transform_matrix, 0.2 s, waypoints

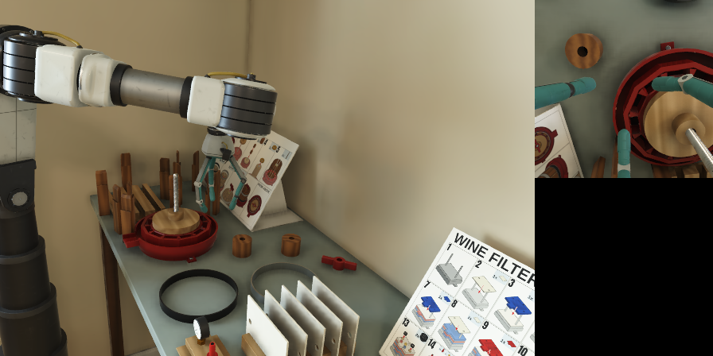R 442 -231 139, -1 1 -100, -54 84 1, 71, tips 0 -42 199, 36 21 199, -36 21 199. Base. Camera -320 -1073 674, 70 61 -37, 67 -74 6
matrix: -0.841 -0.542 -0.010 0.442 -0.542 0.841 0.008 -0.231 0.004 0.012 -1.000 0.139; gripper: 0.071; thumb: 0.000 -0.042 0.199; index: 0.036 0.021 0.199; middle: -0.036 0.021 0.199
base: 0.000 0.000 0.000

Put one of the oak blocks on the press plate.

matrix: -0.841 -0.542 -0.004 0.469 -0.542 0.841 0.004 -0.281 0.001 0.006 -1.000 0.096
